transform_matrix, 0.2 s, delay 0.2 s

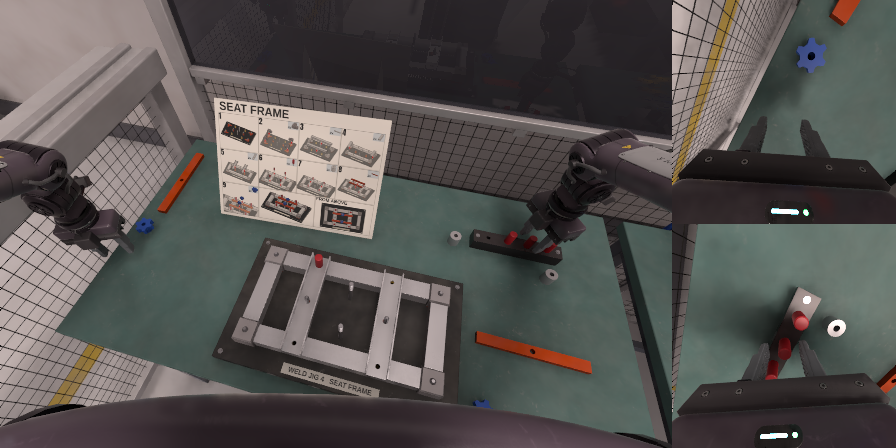R 559 -451 43, 0 0 -100, -95 -30 0, 42. L 486 537 45, 1 0 -100, 22 -97 0, 47. Base. Head 3 56. Camera 129 4 714, 56 2 -83, 4 -100 0
right matrix: 0.304 -0.953 0.002 0.559 -0.953 -0.304 0.002 -0.451 -0.001 -0.002 -1.000 0.043; gripper: 0.042
left matrix: 0.975 0.224 0.009 0.486 0.224 -0.975 0.002 0.537 0.009 0.000 -1.000 0.045; gripper: 0.047
base: 0.000 0.000 0.000
head: 0.045 0.971

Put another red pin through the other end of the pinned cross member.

right matrix: 0.304 -0.953 0.003 0.559 -0.953 -0.304 0.001 -0.451 0.000 -0.003 -1.000 0.043; gripper: 0.000
left matrix: 0.975 0.224 0.008 0.486 0.224 -0.975 0.001 0.537 0.008 0.000 -1.000 0.046
